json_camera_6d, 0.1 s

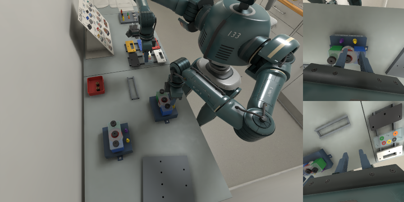R -30 -238 829, -4 56 82, -10 -82 56, 32. L 98 -7 734, -4 57 82, 7 82 -56, 34. Base. Camera 711, 4 -56 -83
{"right": {"position": [-0.030, -0.238, 0.829], "rotation": [-0.994, 0.061, -0.092, -0.102, -0.824, 0.558], "gripper": 0.032}, "left": {"position": [0.098, -0.007, 0.734], "rotation": [0.997, -0.030, 0.072, 0.066, 0.824, -0.562], "gripper": 0.034}, "base": [0.000, 0.000, 0.000]}

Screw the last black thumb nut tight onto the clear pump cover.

{"right": {"position": [-0.030, -0.238, 0.829], "rotation": [-0.994, 0.061, -0.092, -0.102, -0.824, 0.557], "gripper": 0.032}, "left": {"position": [0.095, 0.016, 0.719], "rotation": [0.985, -0.117, 0.130, 0.169, 0.817, -0.552], "gripper": 0.034}, "base": [0.000, 0.000, 0.000]}
